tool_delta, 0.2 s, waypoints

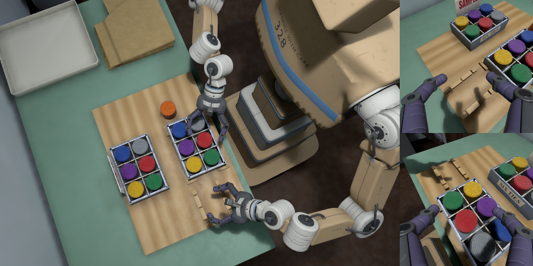R 17 1167 269, -16 68 -71, -98 0 21, 87, tips 0 -53 146, 0 51 147. L 42 1148 49, -69 70 16, 23 0 97, 64, tips 0 41 146, 0 -40 146. Base. Camera 1315, 0 97 23, 100 0 0

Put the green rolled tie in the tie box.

R492522466500499500503t500499500i500502500 L500500500500500500501t500500500i500500500 B500500500
